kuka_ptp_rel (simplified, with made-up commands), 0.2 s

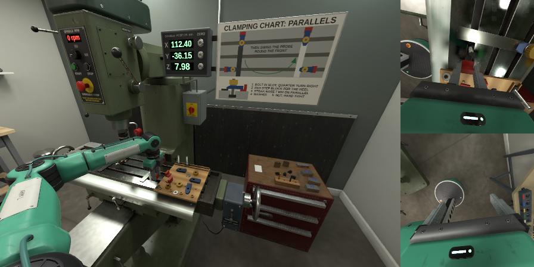R joints 162 71 -124 111 -57 115 -140, 393 -423 380, 0 0 -100, 0 -100 0, 110. L joints 64 78 -66 93 85 -89 -63, 531 574 35, 0 1 -100, 97 24 1, 29. Torso joints 678. Base. Head 32 24. Camera 132 50 553, 77 48 -41, 53 -85 0

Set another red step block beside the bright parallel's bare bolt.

L: PTP_REL {A1 -0.46, A2 -0.11, A3 -0.18, A4 0.04, A5 -0.16, A6 0.60, A7 0.16}
L: GRIP(0.5)
